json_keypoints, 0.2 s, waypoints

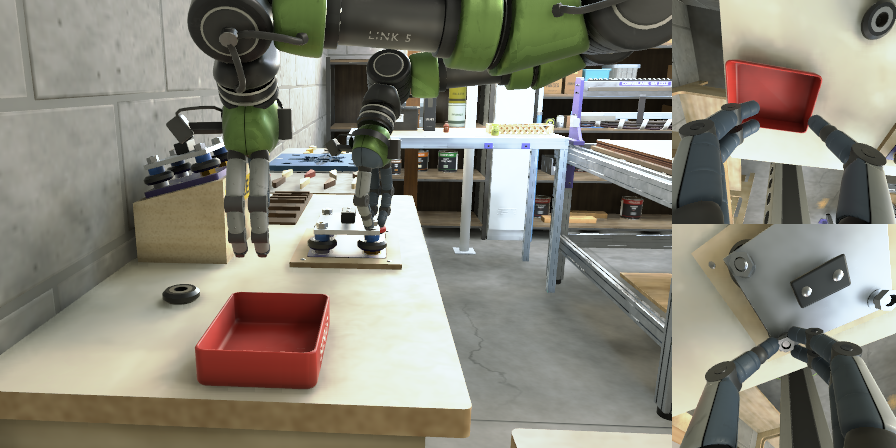R 546 11 70, 0 -1 -100, -6 -100 1, 10, tips 0 -14 145, 12 13 146, -12 14 146. L 558 368 131, 0 0 -100, 37 -93 0, 54, tips 0 36 145, 12 -35 146, -12 -35 146. Base. Camera 247 897 291, 37 -90 -24, -93 -38 0
{"right": {"points": [546.4, 12.0, 190.1, 547.2, 26.2, 70.0, 545.5, -3.8, 70.2], "thumb": [0.0, -13.5, 145.2], "index": [11.5, 12.8, 146.2], "middle": [-11.5, 14.3, 146.3]}, "left": {"points": [558.7, 367.9, 251.1, 572.1, 333.7, 131.1, 544.7, 401.9, 131.1], "thumb": [0.0, 35.9, 145.4], "index": [11.5, -34.7, 146.5], "middle": [-11.5, -34.7, 146.5]}, "base": [0.0, 0.0, 0.000]}

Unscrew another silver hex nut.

{"right": {"points": [544.5, 12.0, 190.2, 539.9, 20.0, 70.1, 549.5, 2.5, 70.2], "thumb": [0.0, -6.0, 141.9], "index": [11.5, 7.8, 144.0], "middle": [-11.5, 8.3, 143.9]}, "left": {"points": [558.8, 368.0, 251.5, 572.1, 333.9, 131.5, 544.8, 401.9, 131.5], "thumb": [0.0, 36.2, 145.4], "index": [11.5, -34.4, 146.6], "middle": [-11.5, -34.4, 146.6]}, "base": [0.5, 0.7, 0.000]}
